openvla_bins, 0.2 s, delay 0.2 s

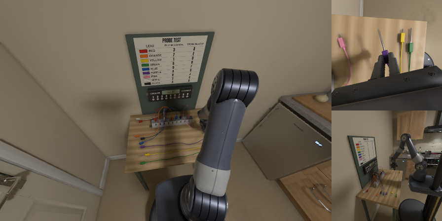R 312 164 779, 39 64 66, 44 50 -74, 12. Base. Head -8 45. Camera 1609, 0 -71 -71

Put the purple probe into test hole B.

105 115 119 108 106 81 0 128 128 128 128 128
